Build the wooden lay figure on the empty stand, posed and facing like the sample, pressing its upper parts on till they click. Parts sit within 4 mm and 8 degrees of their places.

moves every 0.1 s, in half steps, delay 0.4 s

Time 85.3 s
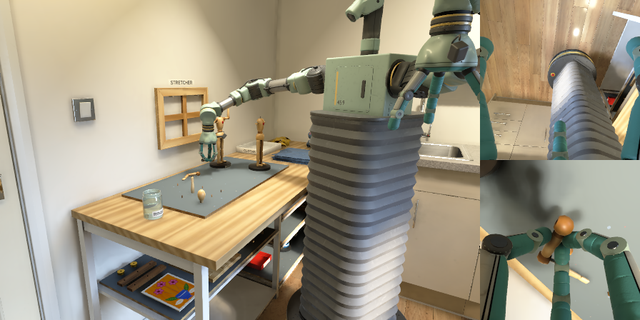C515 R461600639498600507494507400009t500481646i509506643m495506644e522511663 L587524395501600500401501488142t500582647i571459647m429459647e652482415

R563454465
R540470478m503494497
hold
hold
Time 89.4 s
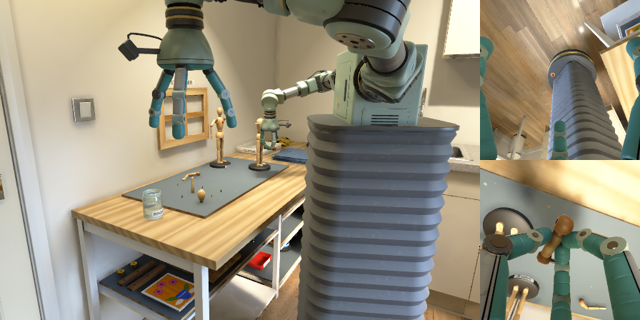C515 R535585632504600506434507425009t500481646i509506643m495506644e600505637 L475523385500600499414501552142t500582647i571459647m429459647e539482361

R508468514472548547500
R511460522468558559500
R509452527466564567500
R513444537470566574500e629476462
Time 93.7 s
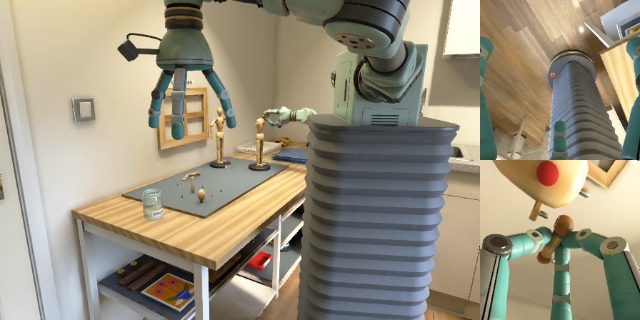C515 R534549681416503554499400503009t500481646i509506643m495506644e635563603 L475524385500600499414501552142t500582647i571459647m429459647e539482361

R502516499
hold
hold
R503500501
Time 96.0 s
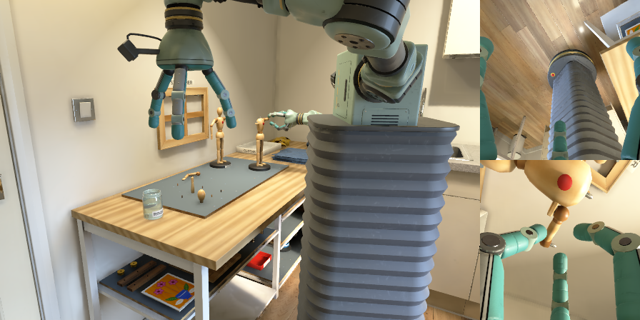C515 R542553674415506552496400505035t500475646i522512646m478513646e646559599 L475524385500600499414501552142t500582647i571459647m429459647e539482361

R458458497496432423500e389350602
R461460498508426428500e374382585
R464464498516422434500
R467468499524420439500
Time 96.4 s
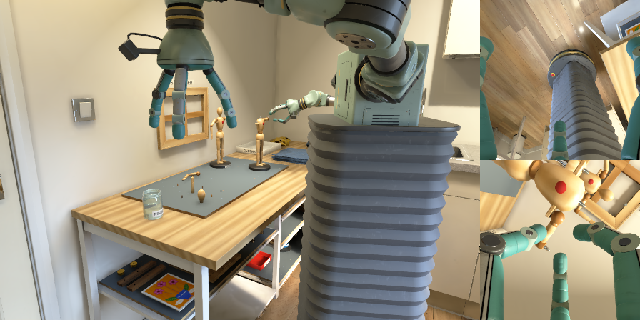C515 R542548673415543529458410511034t500475646i522513646m478513646e650528616 L475523385500600499414501552142t500582647i571459647m429459647e539482362

R468474501528418441500
R471478501528418441500
R475484506528420439500
R482492509529422436500
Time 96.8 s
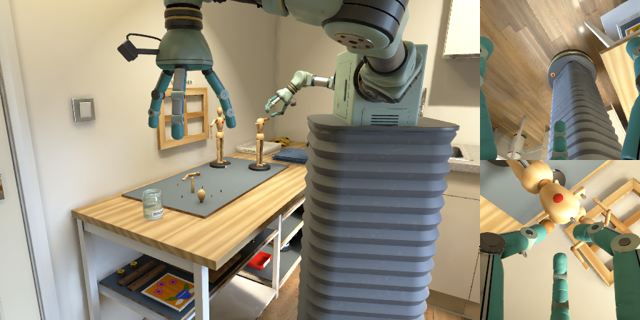C515 R536542673436577499424437482034t500475646i522513646m478513646e627504632 L475524385501600499414501552142t500582647i571459647m429459647e539482361

R487504513527428437500
R489516516527438440500
R489528516520454455500
R489534516515472470500
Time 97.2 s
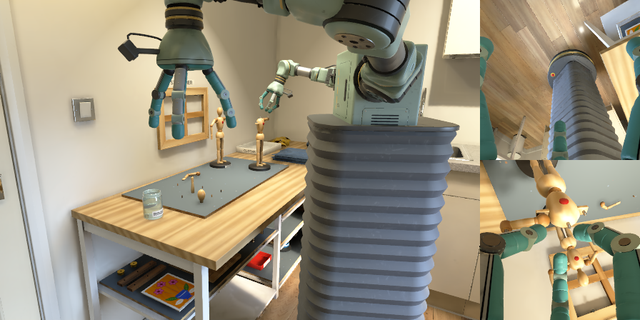C515 R532540673461592491424463446034t500475646i522513646m478513646e610500636 L475523385500600499414501552142t500582647i571459647m429459647e539482361

R493528511
hold
hold
R502500499
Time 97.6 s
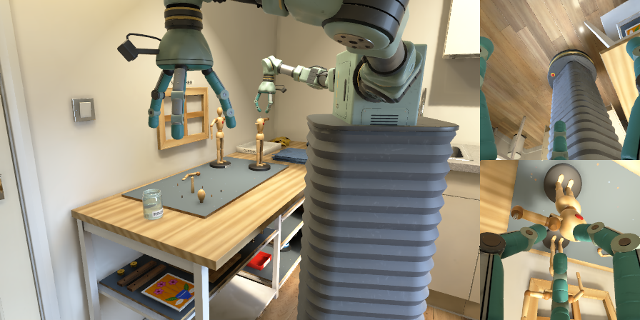C515 R530543676496600498443496418034t500475646i522513646m478513646e588501637 L475524385501600499414501552142t500582647i571459647m429459647e539482361

hold
hold
hold
hold
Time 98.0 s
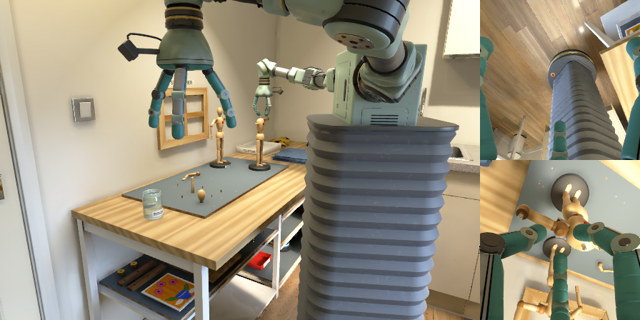C515 R530546677500600500446500416034t500475646i522513646m478513646e586502637 L475523385500600499414501552142t500582647i571459647m429459647e539482361

R502496496
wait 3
Rt500504500i496498500m503498500
R502498496
Ri496498500m503498500
R502500496t500504500i496497500m503498500
R503500498i496497500m503498500
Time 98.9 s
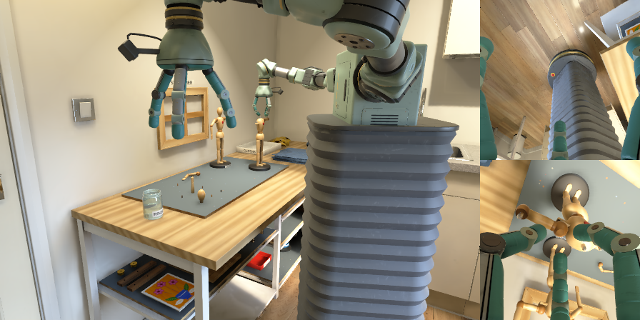C515 R529546677500600500446500416034t500475646i522513646m478513646e586502637 L475523385500600499414501552142t500582647i571459647m429459647e539482361

R503500498t500504500i496497500m503498500
R503500498t500504500i496498500m503498500
Ri496498500m504498500
R502500496t500504500i495498500m504498500
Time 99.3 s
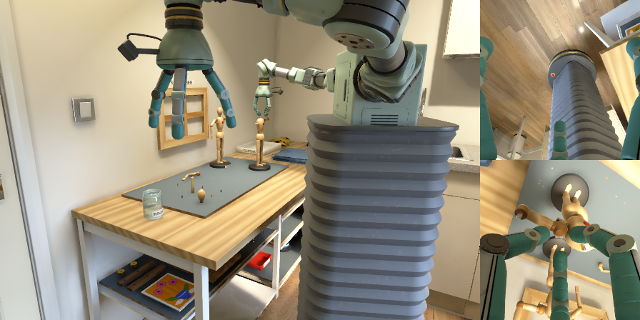C515 R529547677500600500446500416025t500479646i517510647m482511646e586502637 L475524385500600499414501552142t500582647i571459647m429459647e539482361

R502500496t500504501i495497500m504498501
R503504498t500504501i495497500m504498501
R503508498t500504500i495497500m504497500
R503510498t500506500i495497500m505497500
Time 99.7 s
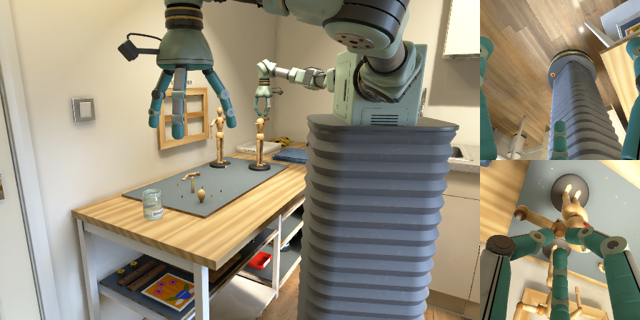C515 R530547677500600500446500416015t500484646i512507647m486508646e586502637 L475523385500600499414501552142t500582647i571459647m429459647e539482361

R503512498t500505500m505497500
R503516498t500505499m505497499
R503518498t500504498i494496497m505497497
R503520498t500505497i492495496m507496496
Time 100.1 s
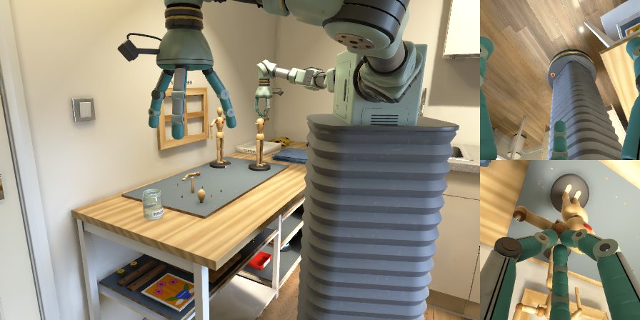C515 R530548677500600500446500416003t500490647i506504647m490506647e587502637 L475524385500600499414501552142t500582647i571459647m429459647e539482361

R502526499t500507496i489494494m510495494
Rm510496495
R501522502
R502510503
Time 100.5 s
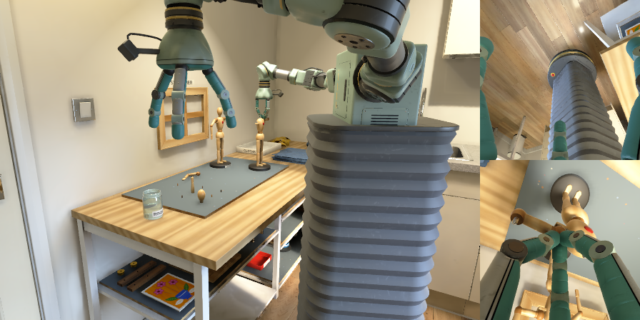C515 R530550676500600500446500416000t500492647i506503648m492504648e587503637 L475524385500600499414501552142t500582647i571459647m429459647e539482361

R502494503
R502480503
R502468503
R503468501
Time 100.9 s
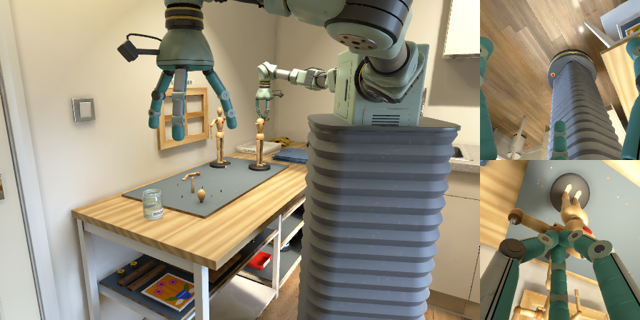C515 R530550676499600501446500416000t500491647i505502647m491502647e587503637 L475524384500600500414500552142t500582647i571459647m429459647e539482361

R504474495t500508497i490494494m510495495
Rt500509496i489494493m511495494
Rt500510495i488493492m512494493
Ri487492491m513493492
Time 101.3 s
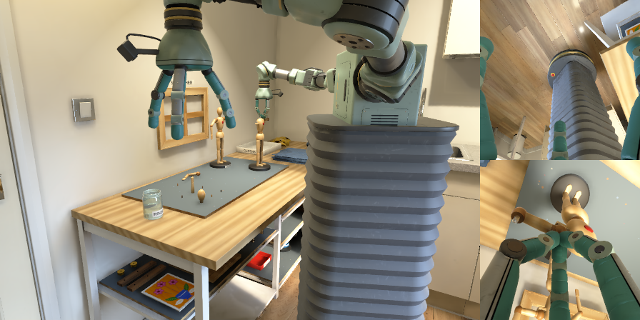C515 R529549677500600500446500416000t500492647i505503648m493503647e587502637 L475524386501600499414501552142t500582647i571459647m429459647e539482361

Rt500511494i486492490m514493491
Rt500509495i488493492m511494493
R502498499t500504498i494497497m505498497
R502498499t500503498
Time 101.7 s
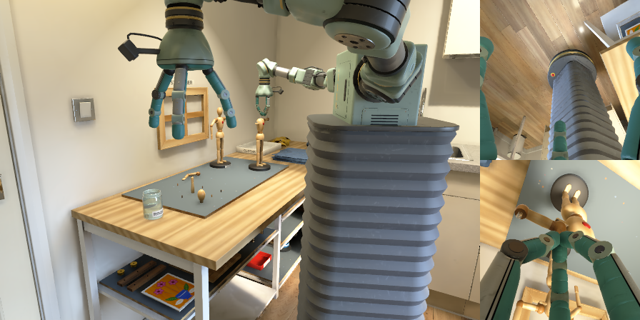C515 R530546676500600500446500416000t500493647i505503648m493503647e586502637 L475523385500600499414501552142t500582647i571459647m429459647e539482361

Ri494497497m505497497
R502498499m505497497
Ri494497496
hold
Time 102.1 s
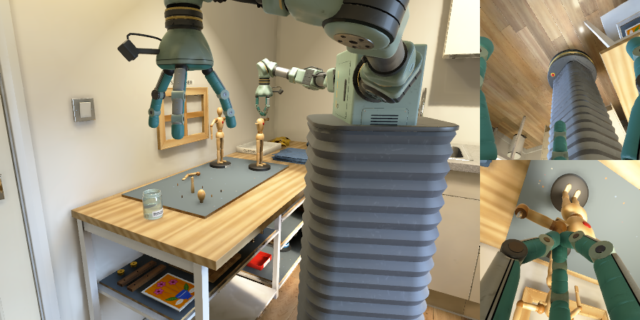C515 R530546677500600500446500416000t500492647i505504648m493504647e586502637 L475523385500600499414501552142t500582647i571459647m429459647e539482361

hold
R501478495t500501499i497499498m502499498
R494460487498498501500t500491500i507505500m493504500
R474448460498492501500t500480500i517511500m484509500
R449450430500486500500t500479500i520512500m481511500
R426462404500480500500m486508500e466484495 Le495502503
R414474388500476500500i508504500
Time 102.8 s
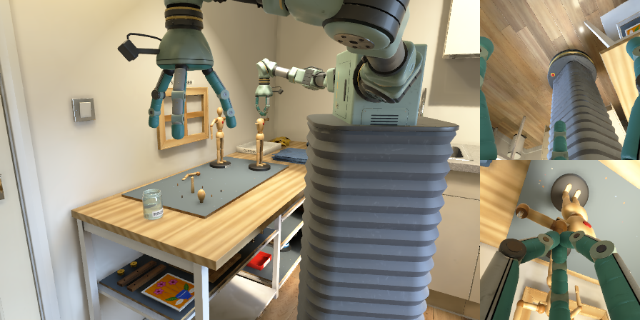C515 R529544677500600500446500416002t500490647i507504647m491504646e586501636 L475523385500600499414501552142t500582647i571459647m429459647e539482361

R411494383500474500500
R410512382500474500500
R414534384500474500500t500501500i500499500m501500500
R415550386498474501500
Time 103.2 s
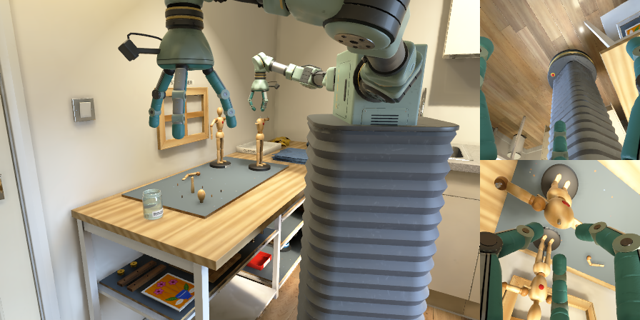C515 R522539667500600500452500412042t500470647i524515647m475514647e583500636 L475523385500600499414501552142t500582647i571459647m429459647e539482361

R417562389498474501500
R418568391498476501500
R417570393498476501500
R417570393498476501500
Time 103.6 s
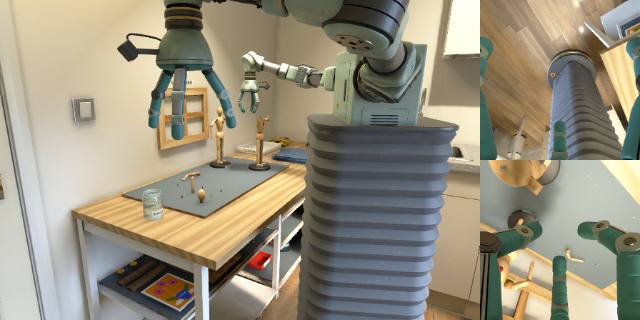C515 R507542647500600501467501406044t500470647i526515647m474515647e574501634 L475524385501600499414501552142t500582647i571459647m429459647e539482361

R419570392500474500500
R419570392501474502500
R419570392501474502500
R419572392499476503500
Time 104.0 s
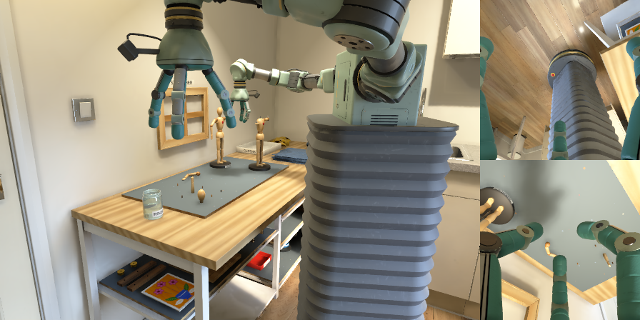C515 R494553631500600500479500402043t500470647i526515647m474515647e564506631 L475524385500600499414501552142t500582647i571459647m429459647e539482361

R419570392498476501500
R417570393498476501500
R417570393500474500500
R418572395500474500500
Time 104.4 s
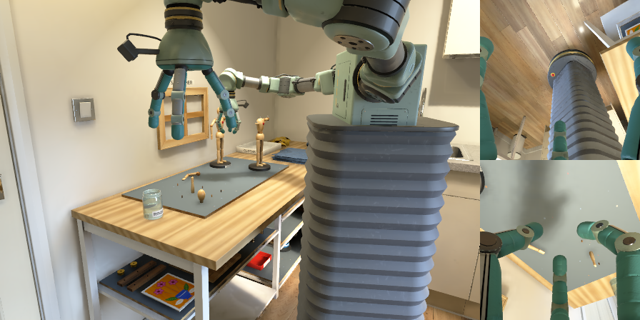C515 R481564614500600500493500400043t500470647i526515647m474515647e551512624 L475524385500600499414501552142t500582647i571459647m429459647e539482361

R420572394501474502500
R420572394501476502500
R420570394501476502500
R420570394501476502500
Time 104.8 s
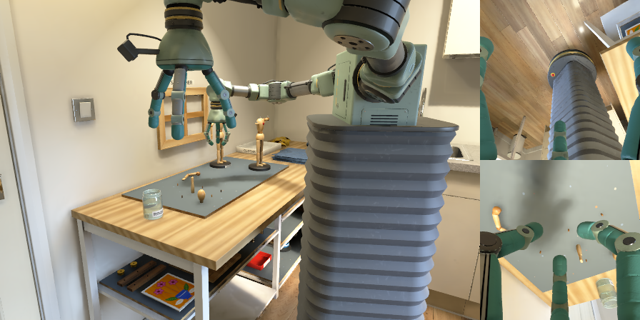C515 R468575598500600500506500400043t500470647i526515647m474515647e538519614 L475524385500600499414501552142t500582647i571459647m429459647e539482361

R424572401498476501500
R435576411498478501500
R454574435
R474566460501490502500
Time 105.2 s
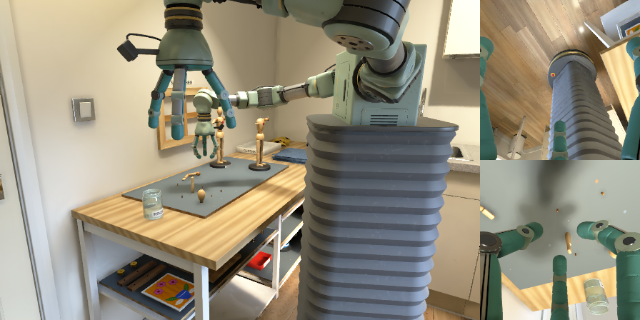C515 R457585584500600500517500401043t500470647i526515647m474515647e528523603 L475524385500600499414501552142t500582647i571459647m429459647e539482361

R490544483
hold
hold
hold
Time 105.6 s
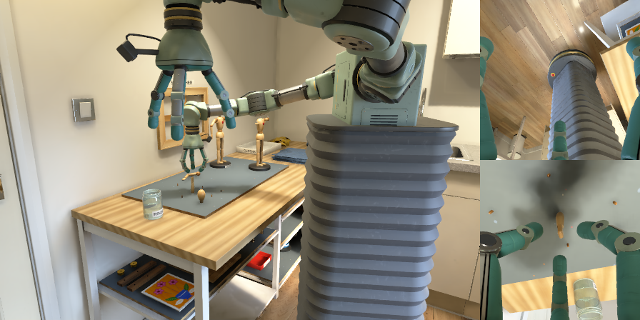C515 R447598570500600499528499404043t500470647i526515647m474515647e517529581 L475524385501600500414501552142t500582647i571459647m429459647e539482361

hold
hold
hold
hold
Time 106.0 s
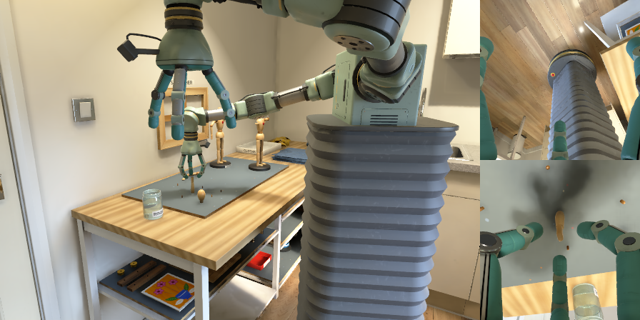C515 R446601569500600500529500404043t500470647i526515647m474515647e516530579 L475524385500600499414501552142t500582647i571459647m429459647e539482361

R507496503
hold
hold
hold
hold
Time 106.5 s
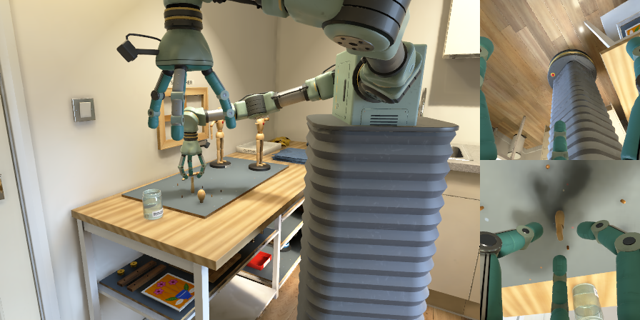C515 R446601569500600500529500404043t500470647i526515647m474515647e516530579 L475524385501600500414501552142t500582647i571459647m429459647e539482361

R505510501t500504500i496497500m504498500
R505524501t500505500i495497500
R505542501t500505500i495497500m504498500
R505552501t500505500i495497500m504498500
R505550501t500505500i495497500m504498500
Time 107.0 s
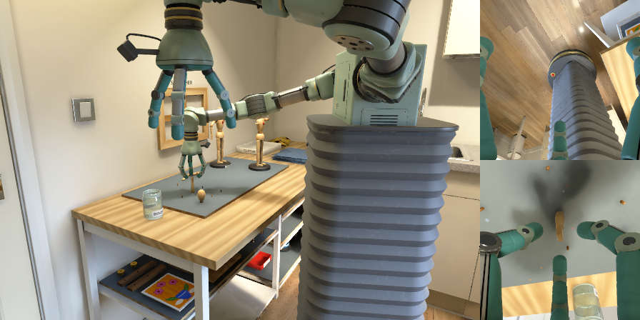C515 R446601569500600500529500404042t500471647i525514647m475514647e516530579 L475524385500600500414501552142t500582647i571459647m429459647e539482361

R505542501t500505500i495497499m504498500
Rt500505500i494497499m504497500
Rt500505500i495497500m504497500
R505502501t500505500i496498500m504497500
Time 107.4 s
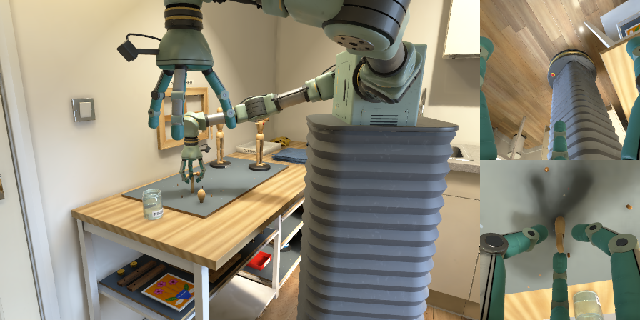C515 R447608569500600500529500404029t500478647i519511647m480512647e516534576 L475524385500600500414501552142t500582647i571459647m429459647e539482361

Rt500505500i496498500m505498500
Rt500505500i495497500m505498500
Rt500505500m505498500
Rt500503500m505497500
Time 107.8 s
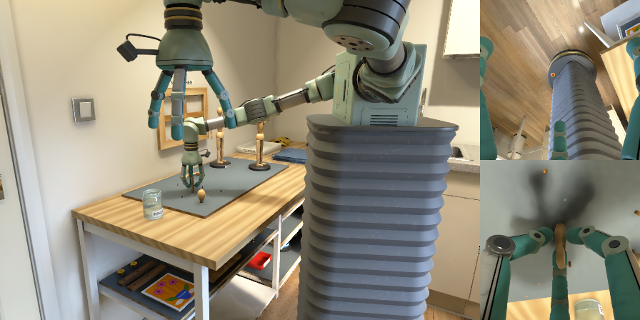C515 R446612569500600500529500404016t500484647i513507647m484508647e516535573 L475524385501600500414501552142t500582647i571459647m429459647e539482361

R505492501t500503498i495497497m505497497
R505476501t500507495i489494493m510494493
R507454503t500508495
R516426516
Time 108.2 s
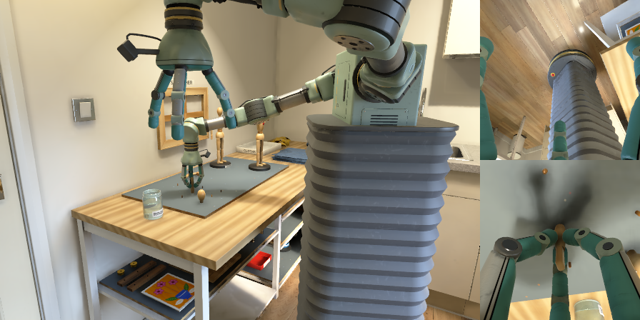C515 R446612569500600500529500404009t500488647i511506648m488507648e515535573 L475524385500600500414501552142t500582647i571459647m429459647e539482361

R530406534t500507497i491495495m509495495
R551402558
R569406580i490495494
R580414594t500509496i489494493m511494494
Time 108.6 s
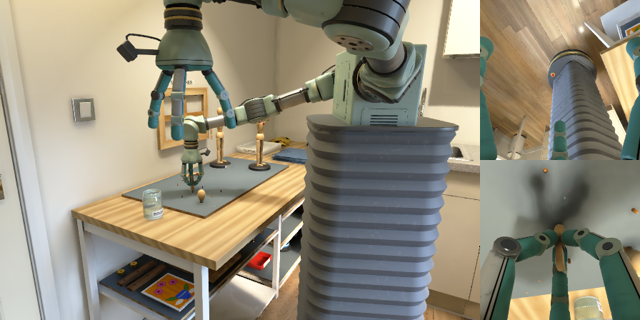C515 R446607570500600500529500404007t500489646i509505646m489506646e516533577 L475524385501600500414501552142t500582647i571459647m429459647e539482361

R584418601499502498500t500510495i488493492m512493493
R585420603i487493492m513493493
R585420603e576460592
R586420604e578464584
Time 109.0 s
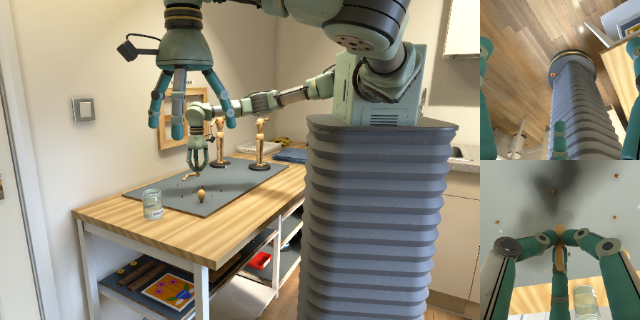C515 R454593580499600500529501404007t500489646i509505646m489506646e524527596 L475524385500600500414501552142t500582647i571459647m429459647e539482361

R586422604e581460577
R586420604
R585420603500502500500
R585422603
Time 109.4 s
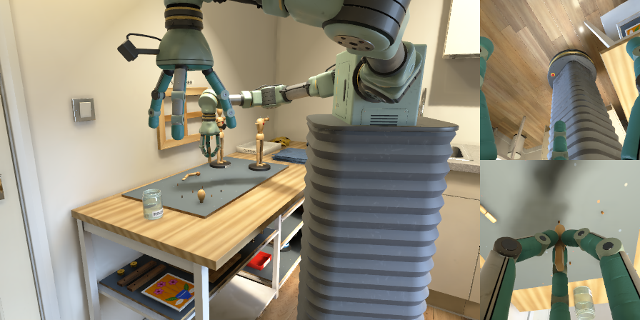C515 R467581596500600500528500404007t500489646i509505646m489506646e536521612 L475524385500600500414501552142t500582647i571459647m429459647e539482361

R585422603
R585422603
R585420603
R585420603
